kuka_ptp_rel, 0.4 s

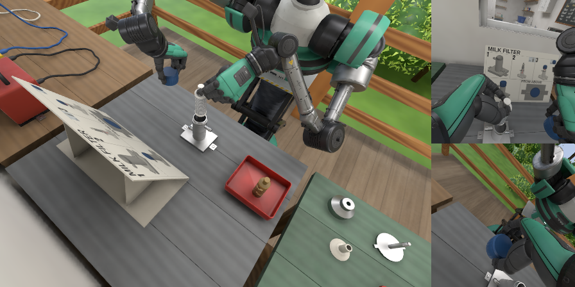R joints 129 38 -121 83 135 -115 -148, 445 -232 1037, 0 1 -100, -99 -14 0, 47, tips 15 14 124, 24 77 125, 7 76 125, -10 43 56, -22 42 51. L joints 59 13 -40 123 29 -93 90, 485 -72 1098, 15 -70 -69, -98 -21 -1, 2, tips 15 -34 124, 16 -57 125, 7 -45 63, -10 -43 56, -22 -42 51. Torso joints 229. Base. Camera 825 174 1480, -49 -26 -83, -58 81 9

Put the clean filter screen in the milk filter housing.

R: PTP_REL {A1 -0.05, A2 0.05, A3 -0.03, A4 0.01, A5 -0.05, A6 0.03, A7 -0.06}
R: GRIP(32.1)
R: SET_thumb({thumb_x -0.1, thumb_y -3.1, thumb_z 2.0})
R: SET_index({index_x -0.1, index_y 1.8, index_z 1.0})
R: SET_middle({middle_x -0.8, middle_y 1.1, middle_z 0.1})
L: PTP_REL {A1 0.41, A2 -0.02, A3 -0.72, A4 0.15, A5 0.53, A6 -0.04, A7 0.87}
L: GRIP(0.0)
L: SET_thumb({thumb_x 0.0, thumb_y 5.0, thumb_z 2.0})
L: SET_index({index_x -0.5, index_y -5.1, index_z 2.3})
